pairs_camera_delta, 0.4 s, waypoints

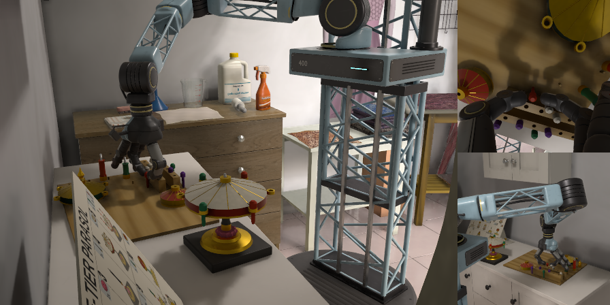R -231 66 1264, 2 96 29, -68 -20 71, 22, tips 0 -24 158, 30 125 157, 0 22 160, -30 124 157. Base. Camera 1283, -2 -95 -30

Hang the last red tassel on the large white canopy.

position x=+0 y=+0 z=+0 grip=-11 thumb thumb_x=+0 thumb_y=+5 thumb_z=+0 index index_x=+0 index_y=-1 index_z=+0 middle middle_x=+0 middle_y=-6 middle_z=+0 ring ring_x=+0 ring_y=+0 ring_z=+0 | base forward=-1 left=+0 turn_left=+0.0
